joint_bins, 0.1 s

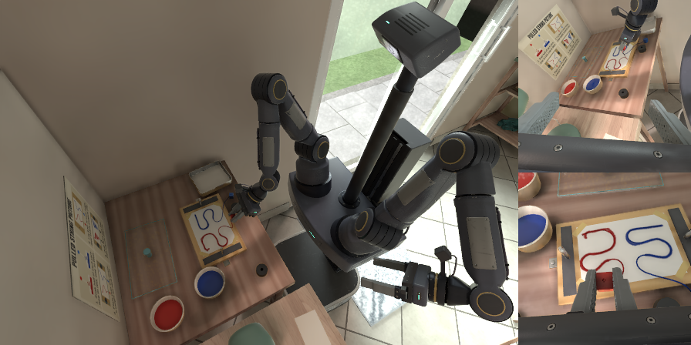R joints -17 34 5 135 54 -41 137, 441 -115 965, 66 -3 -75, -4 -100 0, 19. L joints 46 -23 -25 119 37 99 20, 214 316 1213, 56 -71 -44, -80 -32 -51, 110. Torso joints 576. Base. Camera 585 414 1891, -27 -58 -77, -91 41 2

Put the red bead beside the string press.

130 137 128 132 119 119 140 0 128 128 128 128 128 128 128 255 128 128 128 128
